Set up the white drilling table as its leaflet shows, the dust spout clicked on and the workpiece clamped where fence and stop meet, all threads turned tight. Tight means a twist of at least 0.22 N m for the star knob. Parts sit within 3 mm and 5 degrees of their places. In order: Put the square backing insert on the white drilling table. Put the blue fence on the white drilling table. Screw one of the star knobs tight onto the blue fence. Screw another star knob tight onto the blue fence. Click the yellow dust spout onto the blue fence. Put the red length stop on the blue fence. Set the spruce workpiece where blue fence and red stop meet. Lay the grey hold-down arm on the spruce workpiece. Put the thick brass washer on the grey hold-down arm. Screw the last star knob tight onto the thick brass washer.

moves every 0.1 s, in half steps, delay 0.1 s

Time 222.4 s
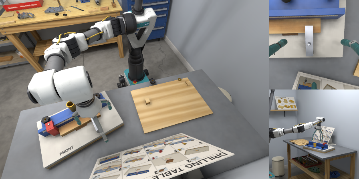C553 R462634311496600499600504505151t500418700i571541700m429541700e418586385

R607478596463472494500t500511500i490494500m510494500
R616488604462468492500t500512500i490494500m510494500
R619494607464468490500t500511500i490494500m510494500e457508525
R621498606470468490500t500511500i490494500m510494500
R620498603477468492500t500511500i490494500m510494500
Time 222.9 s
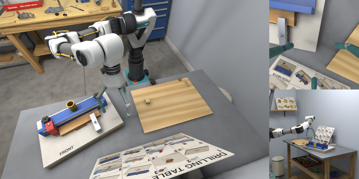C553 R486632329504596472597503525113t500437700i554531700m445531700e408587390

R621498600486468494500t500511500i490494500m510494500
R621498600494466495500t500512500i490494500m510494500
R623498600499466498500t500512500i490494500m510494500e554486472
R623498600502466499500t500512492i490494491m510494492e562484469
R622496596502468499500t500512480i489494481m511494482e572482469
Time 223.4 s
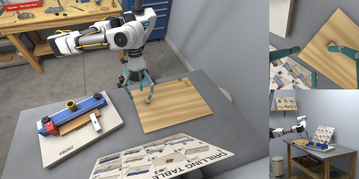C553 R512631349514594468588503547072t500458697i537521697m463521697e417584386

R620498596502468499500t500512470i490494471m510494472e576484469
R619498594504468499500t500511478i491495478m509495477e585484471
R620498596504466501500t500505494i498499496m503499495
R619498594507468502500t500502499i498499499m502499499
R619504592510468505500t500502498i500500497m500500497
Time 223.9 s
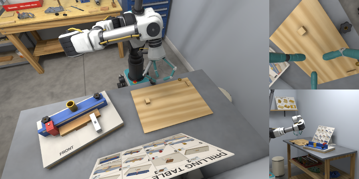C553 R537631369520595474575503566044t500472670i525514672m475514672e437579379

R617520587514468513500t500501497i499499495m501499495
R614538583518468518500t500503499i498499498m501499498
R609562581521468521500t500502499i497499499m503498499
R603578576521468523500t500506497i493496497m507496497
R595584570519470522500t500501500i499500500m501500500e632536501
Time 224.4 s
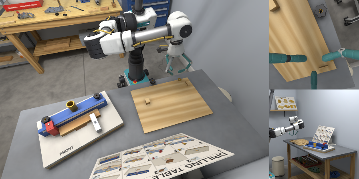C553 R558639385513599489560502580036t500476667i522513667m478512667e460580376

R585578563516476520500t500499501m499501501
R567562549511484516500t500497502i502501502
R547544534507490510500t500499501
R526524519
R512510511
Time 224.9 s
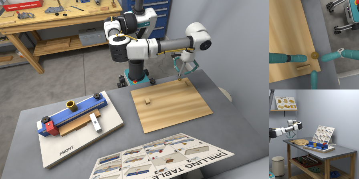C553 R573654397500600500547500588036t500476667i521512667m479512667e486587378

hold
R501498504500500500500
hold
hold
R501504502
R501510502
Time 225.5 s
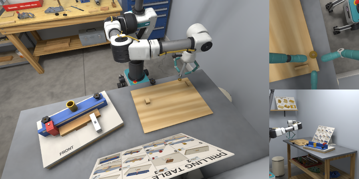C553 R573654397500600500547500588036t500476668i521512667m479512667e486587378

R500522500
R502532499
R502540499
R502542499
R502536499
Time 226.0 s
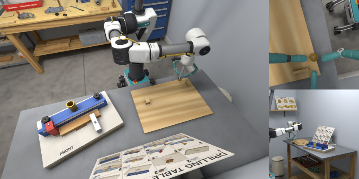C553 R573661396500600500547500588036t500476668i521512667m479512667e486591377

R501526502
hold
hold
hold
hold
hold
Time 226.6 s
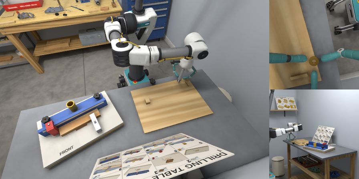C553 R573665396501600500547500588036t500476668i521512667m479512667e486592377

hold
hold
R501500502
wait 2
R501500502
R501506502
R501510502
R501512502
R501512502
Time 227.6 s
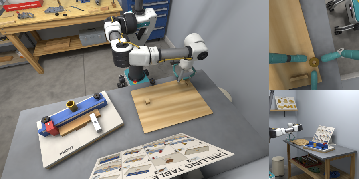C553 R573666396500600500547500588036t500476668i521512667m479512667e486593377

R501498502
hold
Rt500499501
hold
Rt500499501
hold
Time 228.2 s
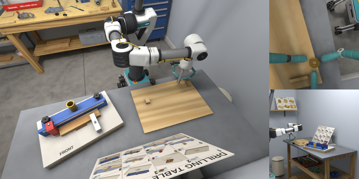C553 R573666396500600500547500588036t500476668i521512667m479512667e486593377

hold
Rt500505500i496498500m504498500
hold
Rt500505500i496498500m504498500
Rt500505500i496497500m504497500
Rt500505500i496497500m504497500
Rt500505500i496498500m504498500
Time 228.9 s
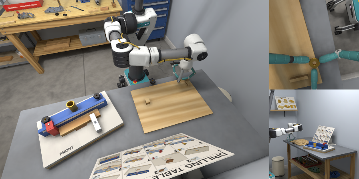C553 R573666396500600500547500588023t500483667i516509667m484510667e486593377

Rt500501500i499500500m504498500
Rt500501499i497499499m502499499
R501500504t500503497i495497497m505497497
hold
hold
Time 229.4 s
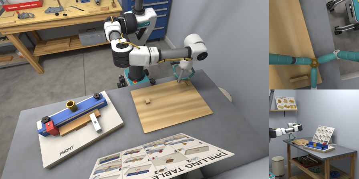C553 R573666396501600500547500588016t500487666i514507667m486507667e486593377

R501498502
Rt500502500
R500496500
R493482496499500498500
R480464489496504495500
R460438478493510490500
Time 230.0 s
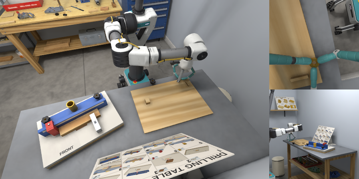C553 R573665396501600500547500588016t500487666i514507667m486507667e486593377

R438420466489518484500
R418406453486528479500
R405402445483534478500
R397406440481538476500
R394418437481540478500
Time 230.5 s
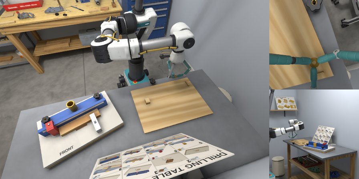C553 R559648386513599489561500579016t500487666i514507667m486507667e466585375

R391440432484542482500
R386460429487542485500
R379478423491542490500e369506530
R374488418494542495500
R373494416498542499500
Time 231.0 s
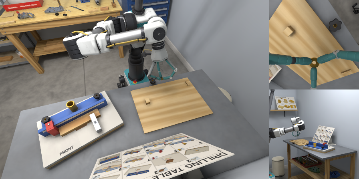C553 R532637368519594473584498555016t500487666i514507667m486507667e431583380

R375498416500542500500
R375498416500542500500t500503498i496499498m504499498
R373498416500542500500e410524541
R373498416499542498500e419522543
R373498416500542500500e427516542
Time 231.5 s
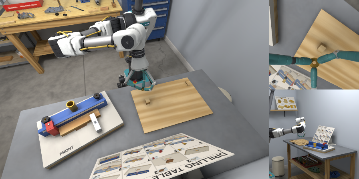C553 R505638349512594469596497527016t500487666i514507667m486508667e411587388

R375496416504540499500
R377496415509540502500
R376496411517542501500
R374496410525542501500
R374498410529542500500
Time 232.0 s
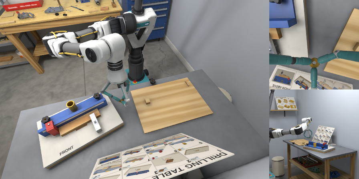C553 R478637331504597476600496497016t500487666i514508667m486508667e403590394

R379502413529540500500e514498490
R389514420529536500500
R402524429527530500500
R427528449521520500500
R451526467513512502500
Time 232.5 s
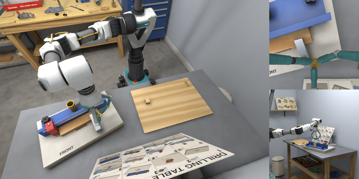C553 R455641315501600497596498473016t500487666i514508667m486508667e407590391

R475516484507506502500
hold
hold
R501498502498500501500
hold
hold
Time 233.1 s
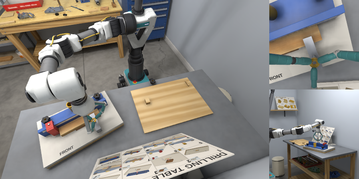C553 R452644313500600500596500470016t500487666i514508667m486508667e408591390

R501498504
R500502506501500504500
R500506506
R502510506503500503500
R501512504
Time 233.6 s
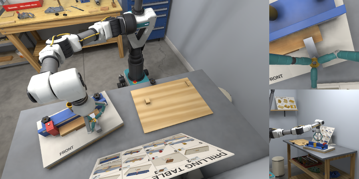C553 R452645313499600500596501471016t500487666i514508667m486508667e408591390

R501512504
R501512504
R501496504
hold
Rm504497498
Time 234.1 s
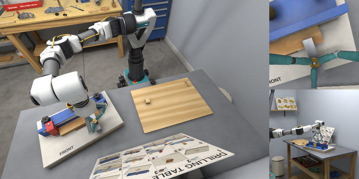C553 R452646314499600501596502470016t500488666i514508667m486508667e409592389

hold
R501496502
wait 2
R501498504
R501502504
hold
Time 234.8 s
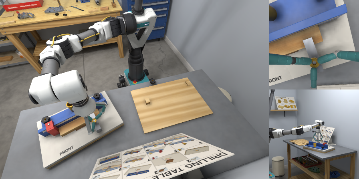C553 R452646314499600501596502471016t500488666i514507667m486507667e409592389

R501504502
hold
R501502502
R501502504
R501504504
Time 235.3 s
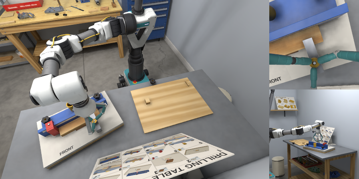C553 R452647314499600501596502471016t500488666i514507667m486507667e408592389

R501506504
R503508503
R501510504
R501512504
R501512502
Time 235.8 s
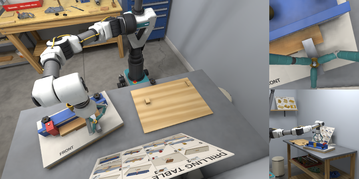C553 R452649314499600501596502470016t500488666i514508667m486507667e408593389

R501510502
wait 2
Rt500502499i497499499m503499498
Rt500501500i499500500m501499500
Rt500499500i501500500m499500500
Rt500498500i501501500m499501500
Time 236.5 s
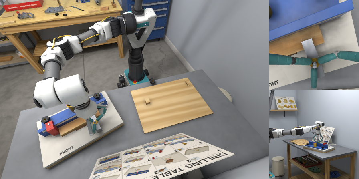C553 R451651314499600501596502471017t500488665i514508667m486507667e408594389

Rt500497500i502501500m498501500
Rt500496501i503502500m497502500
Rt500492501i505503500m495503500
Rt500490502i505503501m494504501
Rt500493501m494504501
